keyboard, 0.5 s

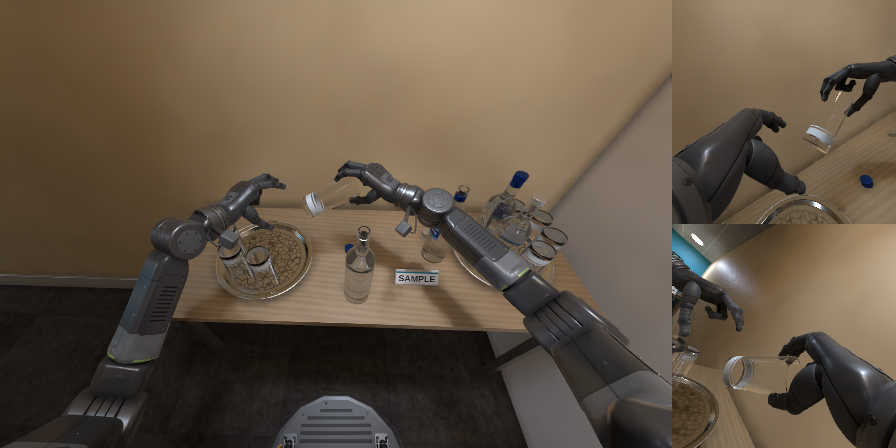R 28 423 511, -69 59 42, -47 -81 36, 56, tips 14 11 124, 25 81 125, 6 82 125, -10 42 56, -22 42 51. L -153 428 450, 49 74 46, -21 62 -76, 90, tips 15 6 124, 24 -99 126, 6 -100 126, -10 -40 66, -21 -39 60. Base. Head 0 47. Camera 699, 0 74 67, 100 0 0

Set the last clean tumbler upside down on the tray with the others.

R> a3 r24 s20 k6 e3 j19 x15 thumb 1 0 -1 L> d13 r29 w20 i6 e5 l16 x1
